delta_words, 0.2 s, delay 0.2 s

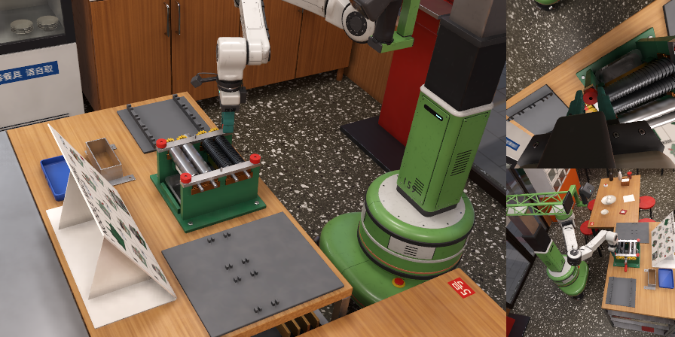R -9 981 1455, 0 100 0, 13 0 -99, 27. Base. Camera 1953, 4 61 79, 100 -6 0

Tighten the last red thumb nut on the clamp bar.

R right 2 up 1 near 1 cw 55 close 8 B500500500
